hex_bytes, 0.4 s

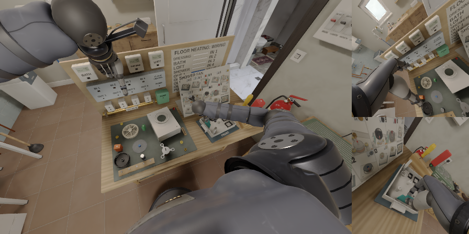R 210 618 446, 5 100 0, 90 -5 44, 0, tips 15 38 124, 16 57 125, 7 45 62, -10 43 56, -22 41 51. L -191 254 348, 0 100 0, 45 0 -89, 96, tips 15 12 123, 21 -106 124, 4 -106 125, -13 -107 122, -28 -104 102. Base. Head -27 53. Camera 714, 0 79 61, 100 0 0

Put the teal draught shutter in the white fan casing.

7FE7F78B7800800800FFF800800800800800800800800800800800800800800800800800800800800800000800800800800800800800800800800800800800800800800800800800800
